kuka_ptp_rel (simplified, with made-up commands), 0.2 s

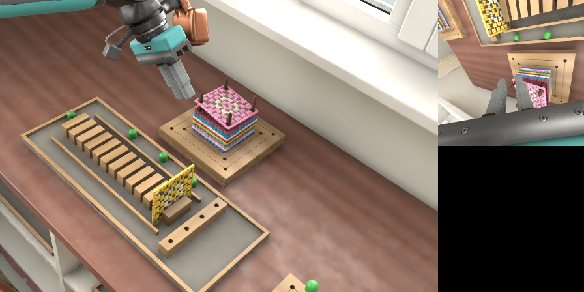R joints 13 -6 107 -35 69 3, 595 -248 988, 7 -57 -82, 14 82 -55, 16. Camera -34 -667 1593, 64 33 -70, 55 -83 11

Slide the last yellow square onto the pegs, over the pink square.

PTP_REL {A1 5.98, A2 -1.68, A3 1.10, A4 9.97, A5 -1.36, A6 -8.17}
